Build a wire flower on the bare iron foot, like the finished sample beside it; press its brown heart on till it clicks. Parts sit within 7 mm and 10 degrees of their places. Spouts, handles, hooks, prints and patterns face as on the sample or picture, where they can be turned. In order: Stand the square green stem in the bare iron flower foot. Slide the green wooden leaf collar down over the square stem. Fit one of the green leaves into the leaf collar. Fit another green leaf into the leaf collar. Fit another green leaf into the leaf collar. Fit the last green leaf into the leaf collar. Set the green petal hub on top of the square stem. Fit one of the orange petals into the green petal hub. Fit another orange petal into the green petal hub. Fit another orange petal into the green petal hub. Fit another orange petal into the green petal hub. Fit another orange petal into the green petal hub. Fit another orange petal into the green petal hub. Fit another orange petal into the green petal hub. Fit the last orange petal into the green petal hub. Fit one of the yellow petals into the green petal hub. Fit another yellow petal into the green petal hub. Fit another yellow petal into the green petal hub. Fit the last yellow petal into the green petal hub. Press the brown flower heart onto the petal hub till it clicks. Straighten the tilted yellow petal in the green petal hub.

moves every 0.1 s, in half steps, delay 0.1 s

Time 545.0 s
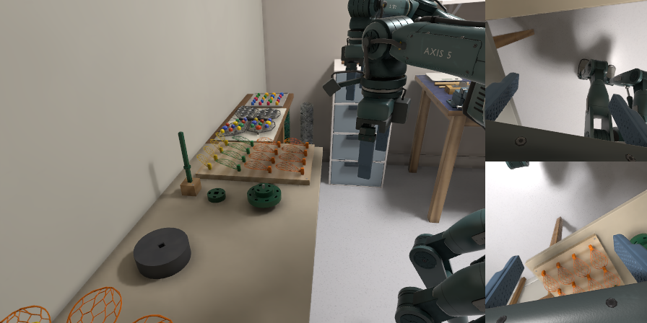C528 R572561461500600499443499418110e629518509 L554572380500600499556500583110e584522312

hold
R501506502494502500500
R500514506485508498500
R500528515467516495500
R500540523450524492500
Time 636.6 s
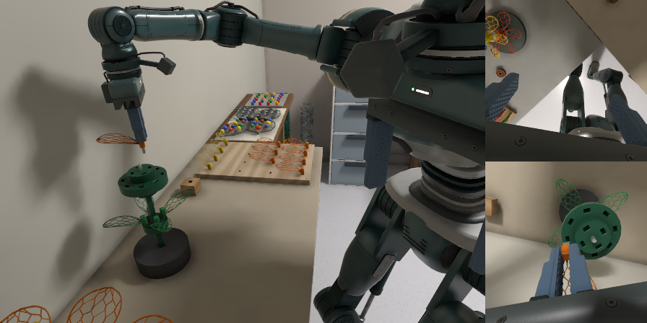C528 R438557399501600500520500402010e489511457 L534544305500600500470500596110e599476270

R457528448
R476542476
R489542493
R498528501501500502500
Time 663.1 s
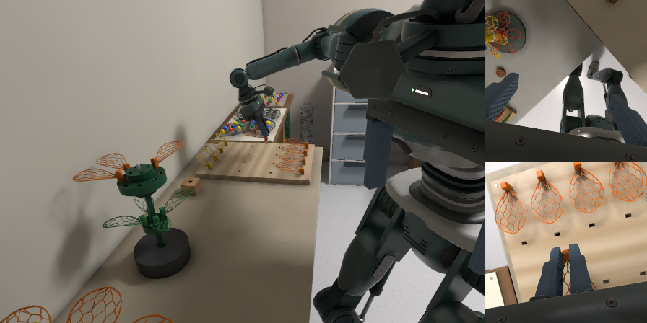C528 R508602499535592485463499407010e560535514 L534544305500600500470500596110e599477270

R427434394501558502500
R427432394501564502500
R425430395501568502500
R426430397501566502500
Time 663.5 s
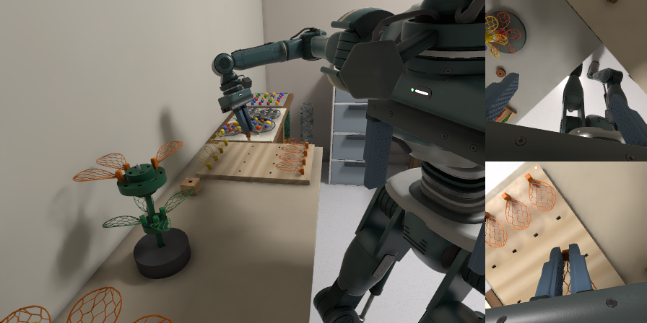C528 R494589479527593474432499426010e551534513 L534544305500600500470500596110e599477270

R427432401500564500500
R426430399500558500500
R426430399502550501500
R429432400502534501500
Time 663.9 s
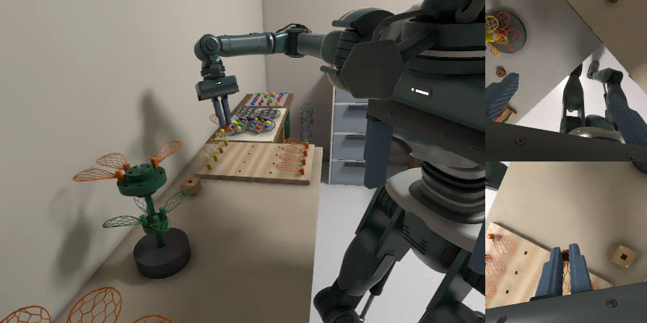C528 R478574458513593466407500464010e537530510 L534544305500600500470500596110e599477270

R428434398500520500500e406458451
R428440398e407448440
R428446396501502502500
R425456395
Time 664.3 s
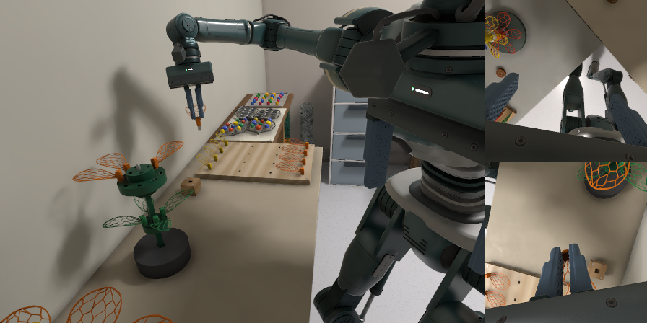C528 R461559434508594466402501480010e512518495 L534544305500600500470500596110e599476270

R424470391
R422492392
R425514395
R440532416
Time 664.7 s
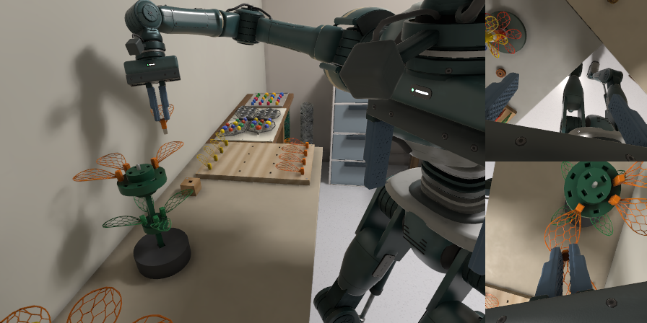C528 R445553411507594466402500480010e495514474 L534544305500600500470500596110e599476270

R458542444501500502500e470504440
R478546475e486512473
R492544494e494516495
R499530502
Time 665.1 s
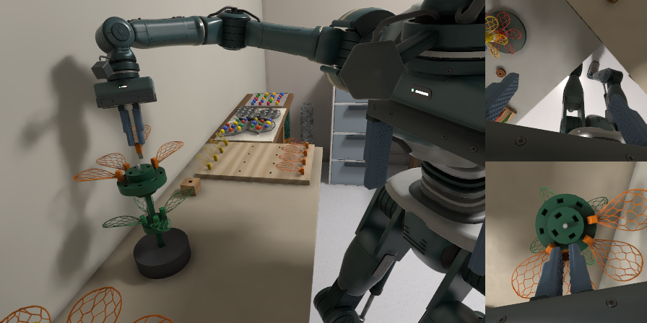C528 R437562400507594467402500480010e491516466 L534544305500600500470500596110e599476270

hold
hold
hold
R498502501499500498500
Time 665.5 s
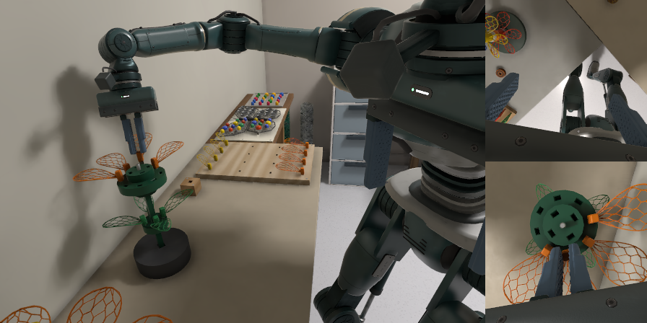C528 R437564400507594466402500480010e491516466 L534544305500600500470500596110e599476270

R499504502496500495500
R497506503494500493500
R497506505494500493500
R499508502494500495500
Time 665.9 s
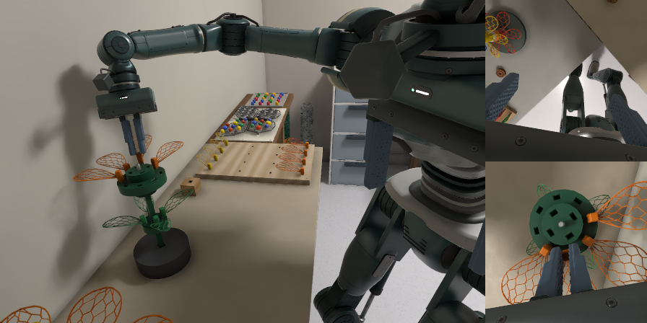C528 R436565401510592463402503480010e490518466 L534544305500600500470500596110e599476270

R500510500
R500510500
R500510500
R502510499
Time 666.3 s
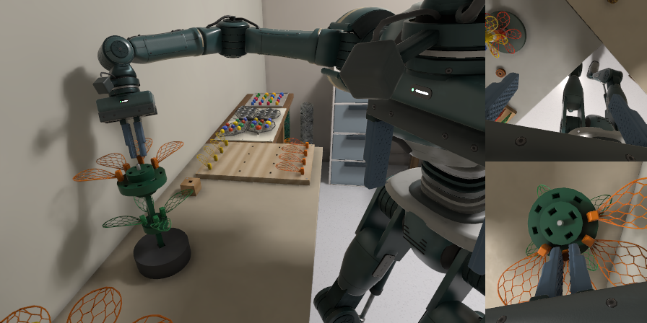C528 R436567401511592462402504480010e490519466 L534544305500600500470500596110e599476270

R502510499
R500510500
R500510500
R500508500
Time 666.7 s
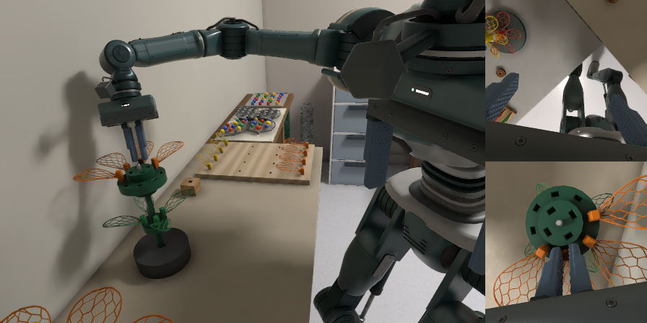C528 R436569401511592462402503480010e490520466 L534544305500600500470500596110e599476270

hold
hold
R500500500500500500500
hold
hold
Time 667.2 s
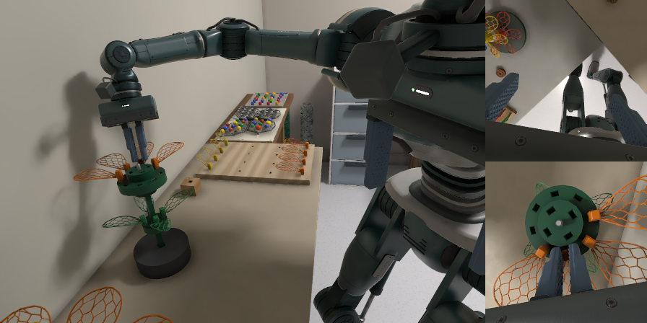C528 R437569401511592462402503480010e490520466 L534544305500600500470500596110e599476270

hold
R500502500500500500507
hold
hold
hold
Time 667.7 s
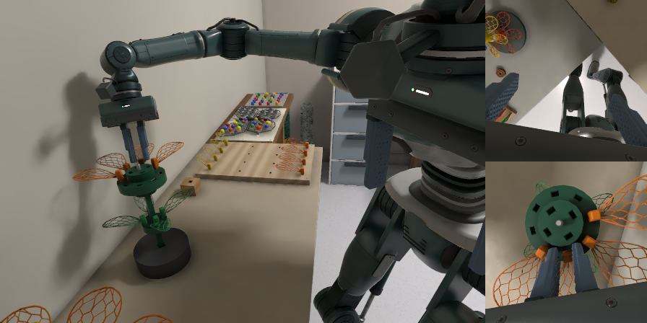C528 R437569401511592462402503480017e490520466 L534544305500600500470500596110e599476270

R500492500
R500474500501500498500
R507460504501500498531
R524458516500500500500
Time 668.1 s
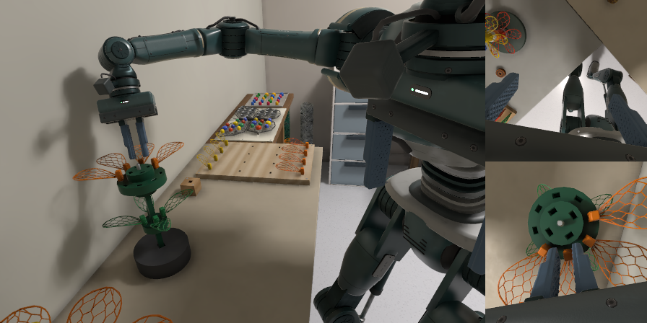C528 R437565401512592462402504480021e491519466 L534544305500600500470500596110e599476270

R546466536
R574472559
R596480576500496500500e568500603
R606494583500490500500e578510602
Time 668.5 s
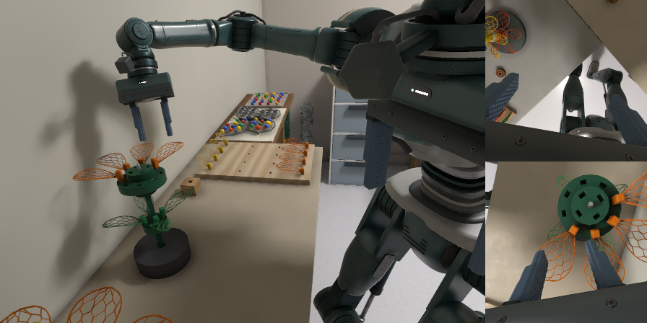C528 R451559412511592462402503479048e500517483 L534544305500600500470500596110e599476270

R610514582499482498500e581520591
R609534580499472498500
R608548575500464500500
R607562573502456499500
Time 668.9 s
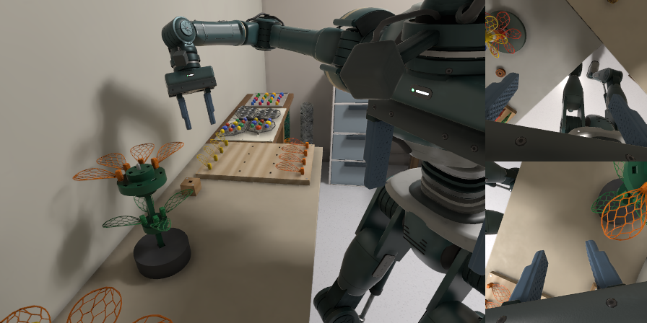C528 R475565429517592464408502462048e518523500 L534544305500600500470500596110e599477270

R604568569500454500500
R604574569500452500500
R603574565500450500500
R602574564500450500500
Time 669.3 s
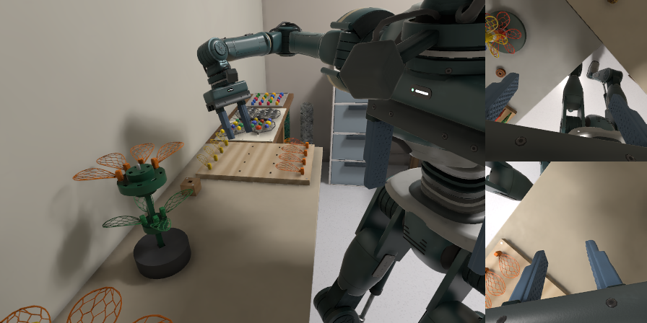C528 R494578441526592470423501436048e531529508 L534544305500600500470500596110e599477270

R602576564500450500500
R600574564500454500500e588514516
R600574562500456500500e591512511
R600574562500458500500e593508506
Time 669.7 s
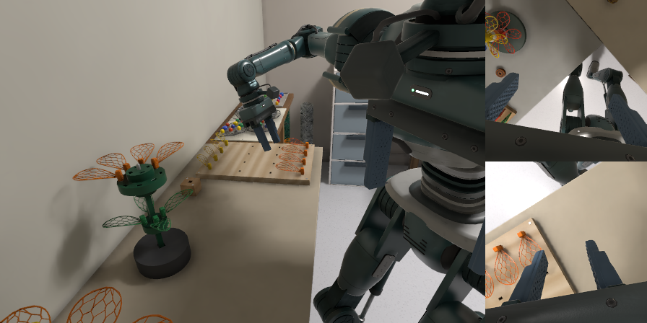C528 R515594455534592481449500414048e550532513 L534544305500600500470500596110e599477270

R594568558500464500500
R586562552499470498500
R564554539499480498500
R536548523500490500500e518494497
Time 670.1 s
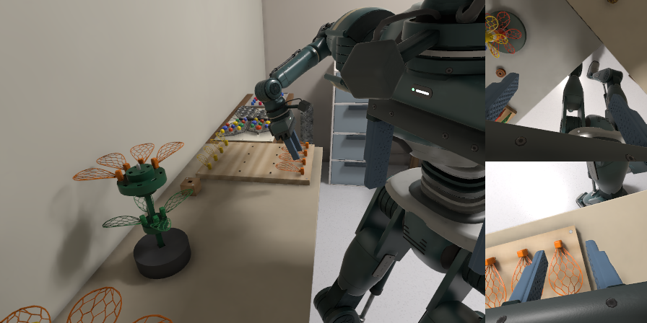C528 R536610467538592489473500404048e571531514 L534544305500600500470500596110e599476270

R511538509e496504501 Le502502501
R501518502502498499500
hold
R499500498500500500500
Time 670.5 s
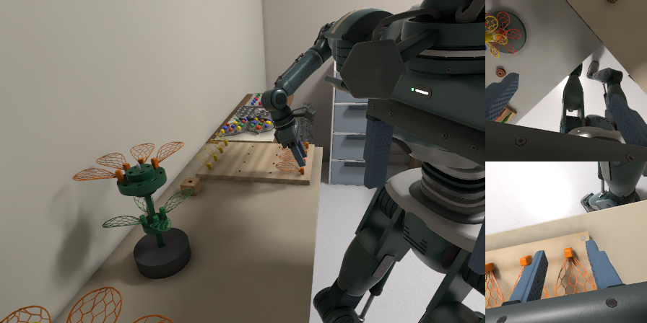C528 R537615468538592490475500403048e570531514 L534544305500600500470500596110e599477271

hold
R500500500
R500504500500500500472
R500516500498502501500
R500524500
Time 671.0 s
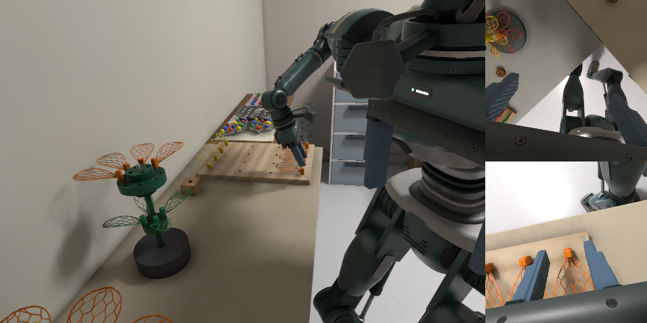C528 R537616468538592489474500403034e569531514 L534544305500600500470500596110e599477271

R501524502
R500522500
R500520500e478492502
R500514500500502500489e480490502
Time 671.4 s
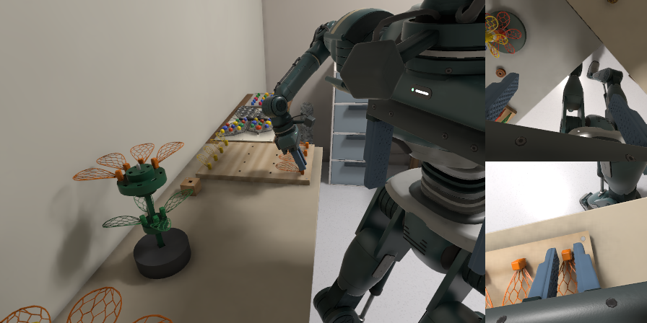C528 R537621468538592489474499403020e567531514 L534544305500600500470500596110e599477271

R500508500
hold
hold
R500492500
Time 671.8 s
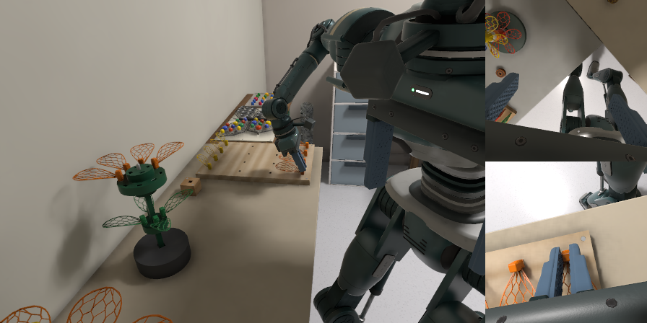C528 R537622468538592489473499404010e564530514 L534544305500600500470500596110e599476271

R500474500500500500497
R494460493
R479458477
R458458456
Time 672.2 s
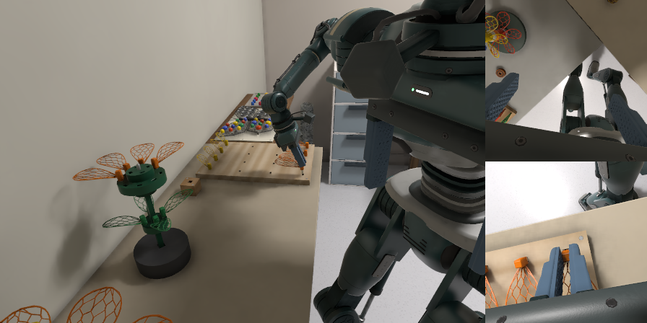C528 R535615466538592489473499404010e566529514 L534544305500600500470500596110e599476271

R439450437
R430438425500498500500
R427428423498494501500
R430422425499484502500
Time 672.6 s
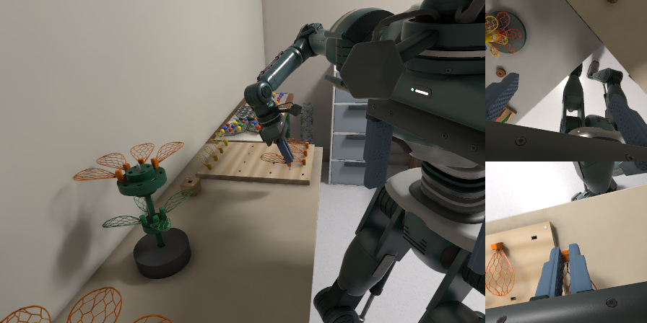C528 R522602452538592490475499403010e547531513 L534544305500600500470500596110e599476271

R431418429501468502500
R432418433501452502500e370480447
R428416434501438502500e371464430
R429418436500430500500
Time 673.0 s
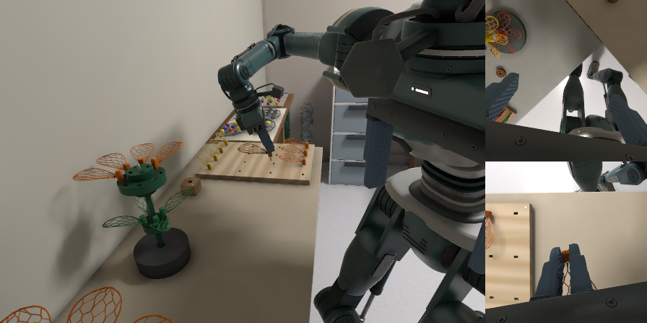C528 R507584437538593502508499400010e520527502 L534544305500600500470500596110e598476271

R427416436501426502500
R424418435499422502500
R422422433499418502500e422450400
R417428431498416501500e439428393
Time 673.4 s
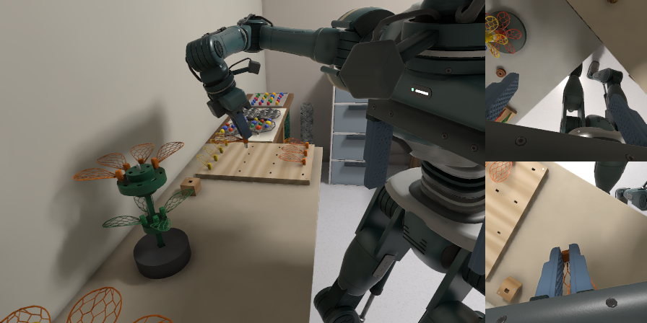C528 R491567424529593522561499421010e500517482 L534544305500600500470500596110e599476271

R414434427498418501500e459410391
R409442425499420502500e478404390
R404452422499420502500e487418387
R398466422499424502500e487454391
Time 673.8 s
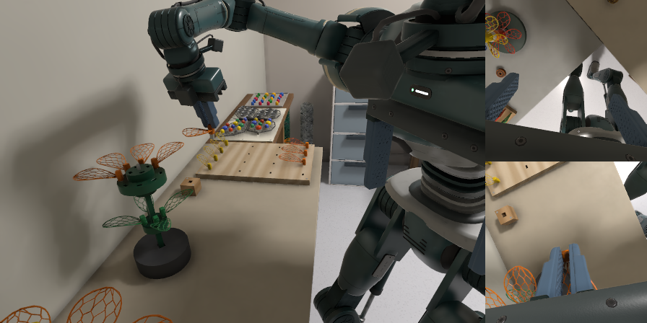C528 R471554408512594533595499468010e493499458 L534544305500600500470500596110e599476271

R395484419499432502500e482490397
R395500419499440502500e480510397
R400518421498450501500
R413530430498464501500
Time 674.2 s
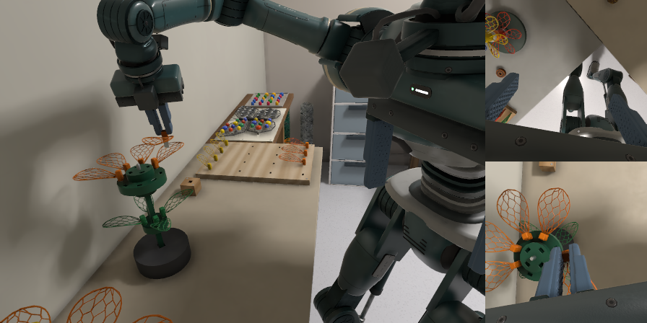C528 R450552391497594534599499511010e490499436 L534544305500600500470500596110e599476271

R435540448501480502500
R458544471
R480546489
R494540500
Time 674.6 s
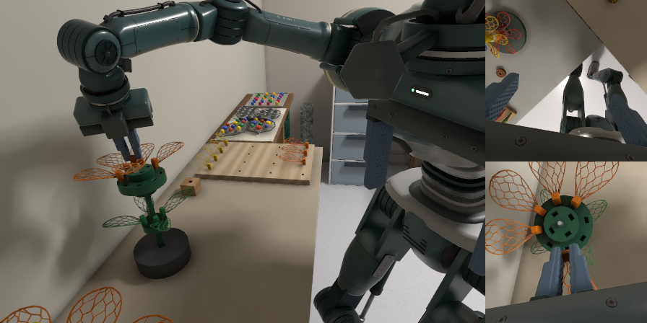C528 R441559383494594534598499520010e489505425 L534544305500600500470500596110e599476271

R499522502498500501500
R500508500
R500500500
hold
R499500502498500501500
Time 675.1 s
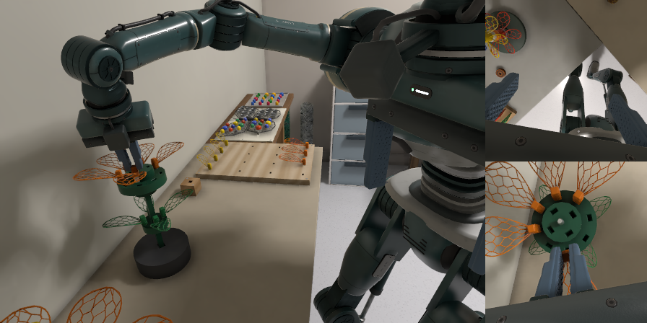C528 R440563383493594533598500520010e488508425 L534544305500600500470500596110e599476271

R499504502495502497500
R499506502492502494500
R497508505489500493500
R499510504492500494500
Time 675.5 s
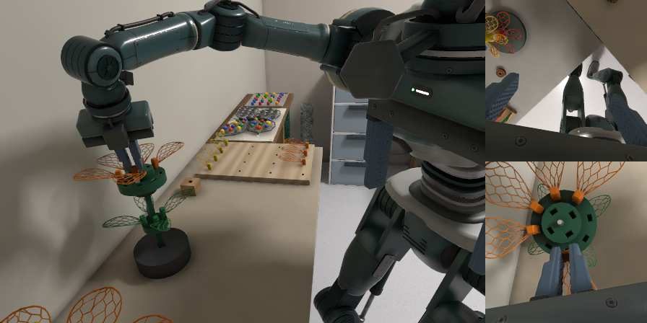C528 R440564384496595530598498519010e487509427 L534544305500600500470500596110e599476271

R501510502
R499510498
R499510498
R502510499
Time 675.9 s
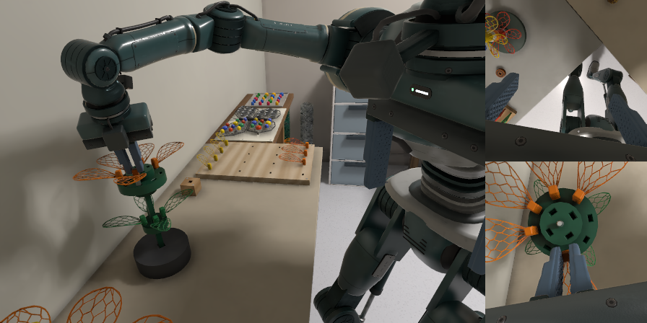C528 R440566384498596527598497519010e487510428 L534544305500600500470500596110e599476271

R502510499e502496501
R500510500
R500510500
R500510500
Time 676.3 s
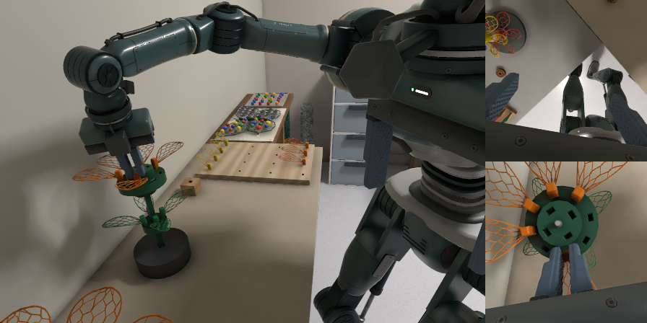C528 R440568384498596527598497519010e487510428 L534544305500600500470500596110e599476271

hold
hold
R500500500500500500507
hold
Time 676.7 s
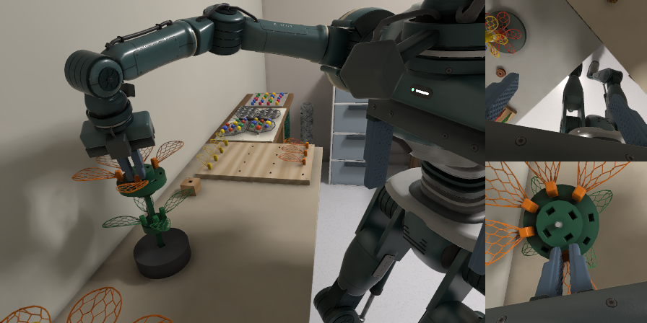C528 R440569384498596527598497519010e487511428 L534544305500600500470500596110e599476271

hold
hold
hold
R500482500
R501462502500500500531
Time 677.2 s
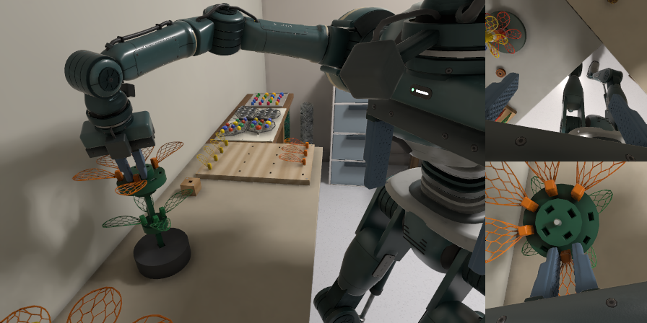C528 R440569384498596527598497519017e487510428 L534544305500600500470500596110e599476271

R512454511498504501500
R529460527498510499500
R553468553496518499500
R573474578496526499500e518466616
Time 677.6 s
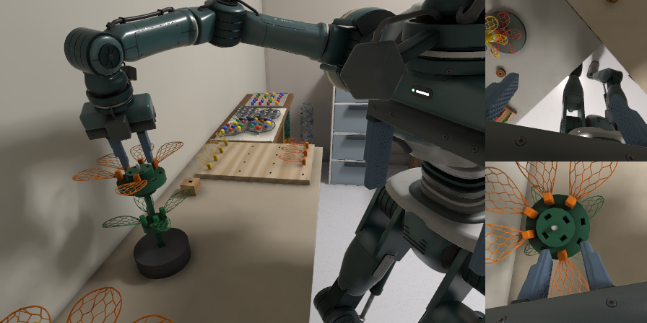C528 R444560388499597526599497515045e488505437 L534544305500600500470500596110e599476271

R583484596494534500500e526472630
R585498604494540500500e535488633
R581516605494544500500
R577528606496546501500
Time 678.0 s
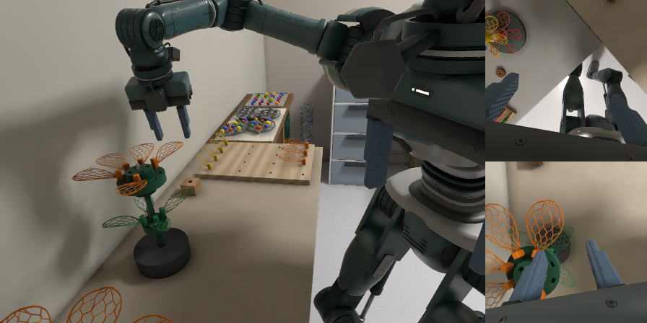C528 R459558405504598522600498493048e492502459 L534544305500600500470500596110e599476270

R575538605496550501500
R570546602494552502500
R570556602494554502500e579550612
R567562601494556502500
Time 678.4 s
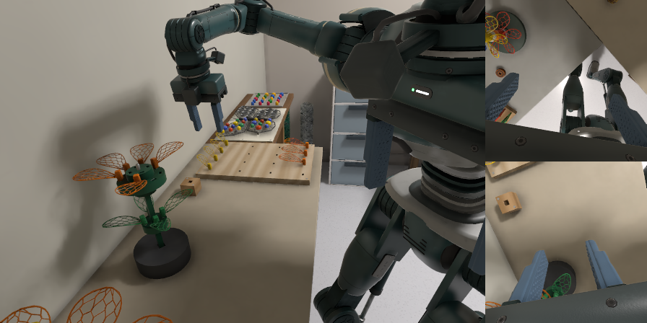C528 R475565427509598515591498459048e504509485 L534544305500600500470500596110e599476270

R568566597497556503500
R570568594497556505500
R570566590497556505500
R572564589497556505500
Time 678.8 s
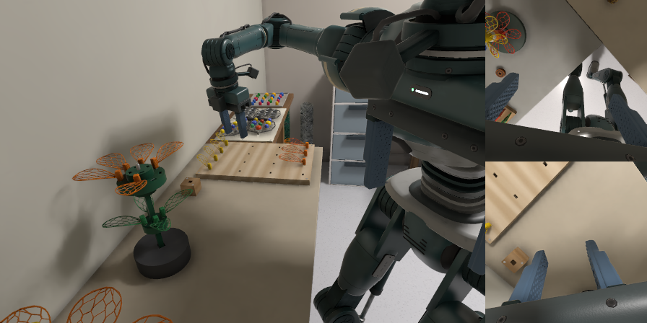C528 R492581450510599507564499423048e532528508 L534544305500600500470500596110e599476270

R574564589499554504500
R579562589499554504500
R582558588499552504500
R586556587501550504500
